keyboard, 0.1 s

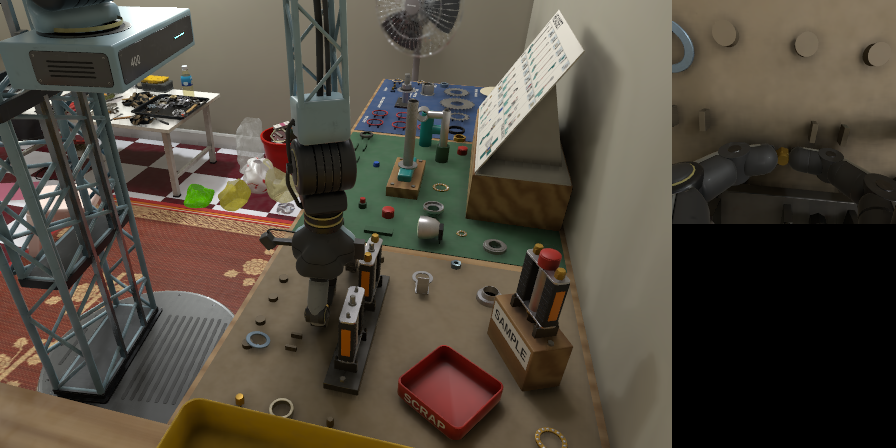R -16 595 656, 0 100 0, 19 -1 98, 9, tips 0 -18 157, 30 120 161, 0 14 159, -30 119 162. Base. Camera 1359, 0 54 84, 100 0 0

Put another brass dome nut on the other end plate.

> x3
